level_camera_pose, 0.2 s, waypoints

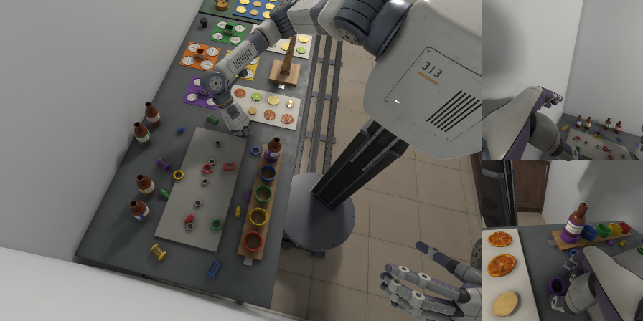R 60 835 564, 27 95 16, 53 -1 -85, 26, tips 15 18 124, 15 75 125, 6 44 74, -10 41 66, -21 39 60. L 296 446 52, -57 52 63, 82 41 40, 96, tips 15 11 123, 21 -104 125, 4 -104 125, -13 -105 122, -28 -103 103. Base. Camera 860, 4 89 45, 100 -5 0
R515709391527595516553499415026t500500500i500500500m500500500r500500500l500500500 L574612263443552563582541540096t500500500i500500500m500500500r500500500l500500500 B500500500

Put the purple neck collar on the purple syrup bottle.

R515712391527595516553499415020t500504500i500495500
